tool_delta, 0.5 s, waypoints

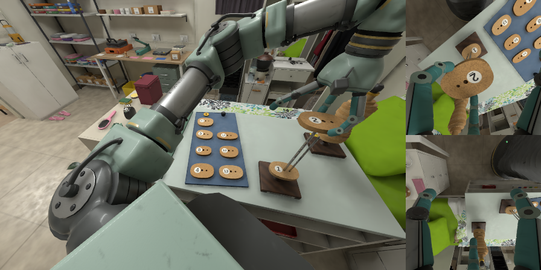R 568 112 -11, 0 100 0, -73 0 68, 142, tips 0 -82 147, 71 41 147, -71 41 147. L 297 220 279, 2 100 -1, -96 2 29, 124, tips 0 112 126, 43 -23 147, -44 -23 146. Base. Head 43 45. Camera 543, 0 71 71, 100 0 0

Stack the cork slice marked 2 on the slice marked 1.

R500500500500500500500 L500503684548500500485t500500500i477502496m524503496
